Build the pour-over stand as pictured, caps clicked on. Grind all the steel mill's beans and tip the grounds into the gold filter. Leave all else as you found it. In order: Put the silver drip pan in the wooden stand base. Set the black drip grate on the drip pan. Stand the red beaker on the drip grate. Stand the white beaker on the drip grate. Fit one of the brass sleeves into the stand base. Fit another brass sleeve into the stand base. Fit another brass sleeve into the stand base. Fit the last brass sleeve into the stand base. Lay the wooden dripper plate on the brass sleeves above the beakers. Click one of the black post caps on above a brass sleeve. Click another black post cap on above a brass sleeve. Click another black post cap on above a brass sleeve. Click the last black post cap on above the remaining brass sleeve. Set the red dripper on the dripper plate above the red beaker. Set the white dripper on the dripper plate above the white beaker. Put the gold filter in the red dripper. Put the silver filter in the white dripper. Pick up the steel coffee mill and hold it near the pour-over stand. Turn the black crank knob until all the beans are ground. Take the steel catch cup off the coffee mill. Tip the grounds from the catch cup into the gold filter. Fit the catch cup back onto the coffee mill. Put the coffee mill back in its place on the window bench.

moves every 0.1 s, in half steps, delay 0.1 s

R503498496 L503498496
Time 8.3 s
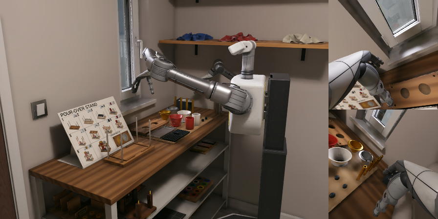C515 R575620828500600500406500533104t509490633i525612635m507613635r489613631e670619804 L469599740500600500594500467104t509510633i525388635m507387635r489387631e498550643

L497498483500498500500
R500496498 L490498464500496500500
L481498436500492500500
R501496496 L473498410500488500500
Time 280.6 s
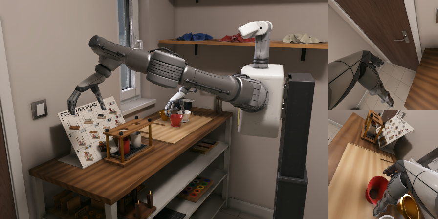C515 R522644756500600499412500453104t509490633i525612635m506613636r489613631e625588742 L425573549500600500591500542104t509510633i525388635m507387635r489387631e501526490

R502520498502500500500
R500508498
hold
hold
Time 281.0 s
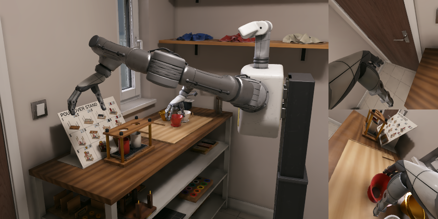C515 R522647756500600500412500453104t509490633i525612635m506613636r489613631e625590742 L425573549500600500591500542104t509510633i525388635m507387635r489387631e501526490

Rt500501501i500498501m500498500r500497500
Rt501505501i500494501m500494500r500494500
Rt501508501i500491501m500491500r500491500
R502498498t501508501i500494500m500490500
Rt500507502i500503499m501500500r500499500
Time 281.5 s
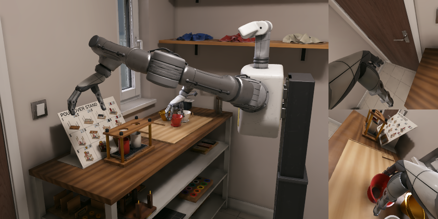C515 R522647756500600500412500453098t509491632i525605637m506606636r489605631e625590742 L425573549500600500591500542104t509510633i525388635m507387635r489387631e501526490

Rt500508503
Rt500507503m500504500
Rt500505502i499500500
Rt499504501
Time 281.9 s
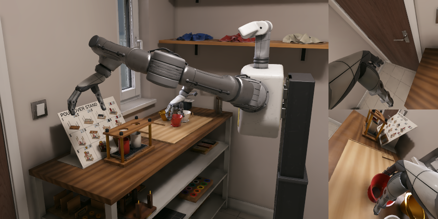C515 R522647756500600500412500453098t509494634i525608636m507607636r489606631e625590742 L425573549500600500591500542104t509510633i525388635m507387635r489387631e501526490

hold
Rt499504501i500498501m500499500r500499500
Rt499503501
Rt500501500i500499500
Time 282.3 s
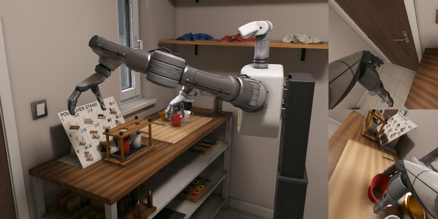C515 R522647756500600500412500453096t509495634i524607636m506607636r489605631e625590742 L425573549500600500591500542104t509510633i525388635m507387635r489387631e501526490

Rt500499500i500501500m500501500r500501500
Ri500502500m500502500r500502500
R502496498t500499500r500502500
R502480498i500501500m500502500r500502500
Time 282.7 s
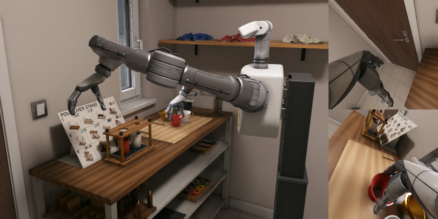C515 R522647756500600500412500453098t509494634i525609636m506608636r489606631e625590742 L425573549500600500591500542104t509510633i525388635m507387635r489387631e501526490

R502464498t500499500i500502499m500502500
R502452498t500499500m500503500r500502500
R502450498t500498499i500503499m500503499r500505500
R502458498r500506500
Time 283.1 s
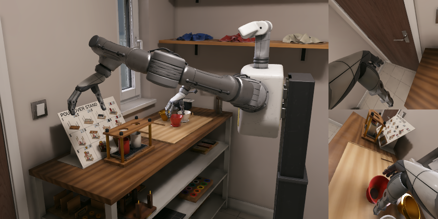C515 R522640756500600500412500453102t509492634i525610635m506610636r489609631e626585743 L425573549500600500591500542104t509510633i525388635m507387635r489387631e502526490

R500472498t500498500i500501500m500502500r500504500
R500484498
hold
R502494498
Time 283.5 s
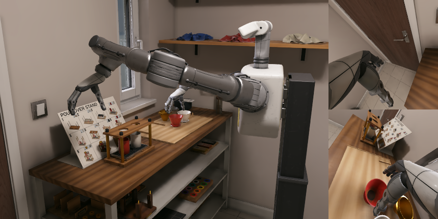C515 R522635756500600500412500453104t509491633i525612635m506613635r489614631e626584743 L425573549500600500591500542104t509510633i525388635m507387635r489387631e501526490

hold
hold
Ri500501500
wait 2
R502518498
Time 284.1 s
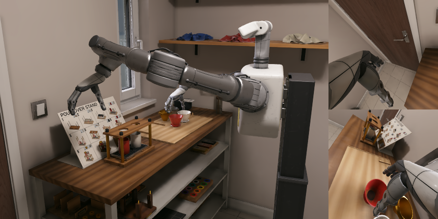C515 R522635756500600500412500453104t509490633i525611635m506613636r489614631e626583743 L425573549500600500591500542104t509510633i525388635m507387635r489387631e501526490

R500538500
R500550500
R500548498
R502536498
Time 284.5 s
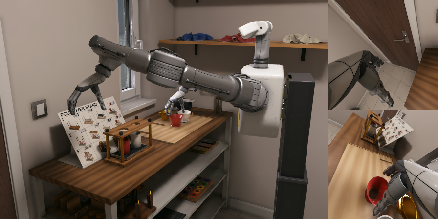C515 R522643757500600500412500453104t509490633i525611635m506613636r489614631e625588742 L425573549500600500591500542104t509510633i525388635m507387635r489387631e501526490

R502520498
R503508496
hold
hold
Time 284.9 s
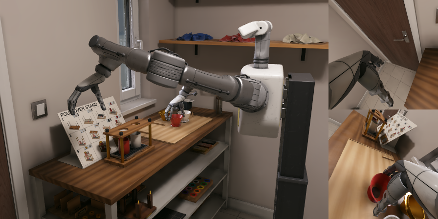C515 R522647757500600500412500453104t509490633i525611635m506613636r489614631e625590742 L425573549500600500591500542104t509510633i525388635m507387635r489387631e502526490

Rt500501500i500499500m500498500r500499500
Rt501504501i500496500m500494500r500495500
Rt501507501i500494500m500491500r500492500
Rt501509501i500505499m500490500r500490500
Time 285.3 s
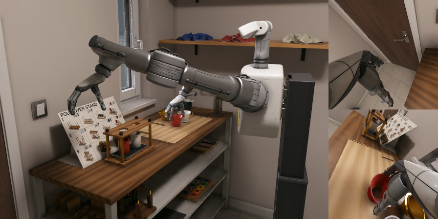C515 R522647756500600500412500453097t509493634i524606637m506607636r489608631e625590742 L425573549500600500591500542104t509510633i525388635m507387635r489387631e501526490

Rt500509502i500502500m500499500r500497500
Rt500528502i500489502m500496500
Rt502547498i499474504m500489500
Rt502551494i498471503m500484500
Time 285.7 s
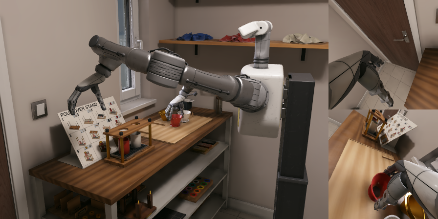C515 R522647757500600500412500453088t510502635i525608636m506605635r489605631e625590742 L425573549500600500591500542104t509510633i525388635m507387635r489387631e501526490

Rt502550492i498468503m500481499r500499500
Rt502549492m500480499r500490501
Rt502547492i497467502
Rt501547492i497467502r500491501
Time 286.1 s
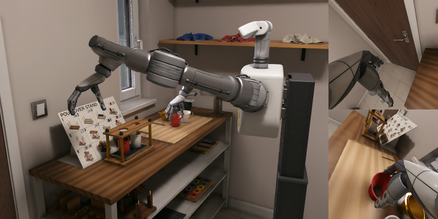C515 R522647757500600500412500453086t511504635i526608636m507605636r489604631e625590742 L425573549500600500591500542104t509510633i525388635m507387635r489387631e501526490

Rt502549492
R502492498t502550493i498471502m500483499r501496500
R502474498t502551493r501497500
R501452496t502551493
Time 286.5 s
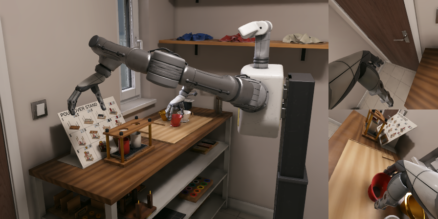C515 R522645757500600500412500453085t511503635i526605637m507603636r489603631e625589742 L425573549500600500591500542104t509510633i525388635m507387635r489387631e502526490

R494426487t501550493
R485410471t501550492i497471502r500496500
R472408450t501550493e482462509
R461418432t501550493
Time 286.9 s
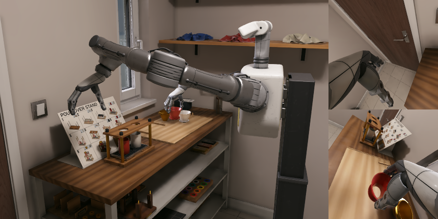C515 R518629751500600500412500453085t511503635i526605637m507603636r489603631e624582744 L425573549500600500591500542104t509510633i525388635m507387635r489387631e502526490

R455432419t501550493r501498500
R451442412t501550493
R447450407t501550493
R447454407t501550493r500497501
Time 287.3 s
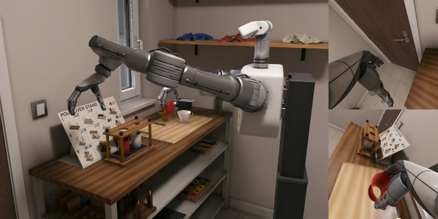C515 R508617734500600501412501453085t511503635i526605637m507603636r489603631e615580744 L425574549500600500591500542104t509510633i525388635m507387635r489387631e501526490

R448458403t501550493
R448460403t501550493r501495501
R446464403t501550493i497471502r501493500
R446466403t501550493
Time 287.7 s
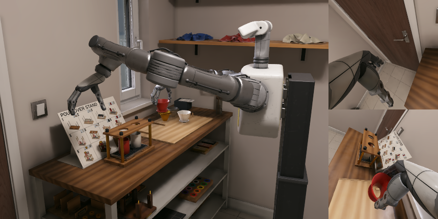C515 R498610716501600501412501453085t511503635i526605637m507603636r489603632e605581743 L425573549500600500591500542104t509510633i525388635m507387635r489387631e502526490

R446466403t501550492
R446468403t501550492r501498500
R446468401t501550492
R446470403t500550493
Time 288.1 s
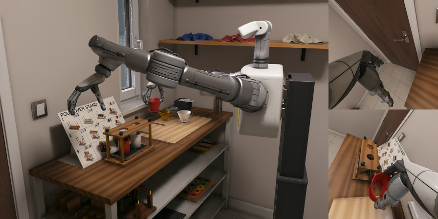C515 R486603696501600500412501453085t511503635i526605637m507604636r489603631e587582738 L425574549500600500591500542104t509510633i525388635m507387635r489387631e502526490

R446472403t500549493r501495501
R446474403t500549493
R446474403t500550492r501494501
R446474403t500550492r501493500
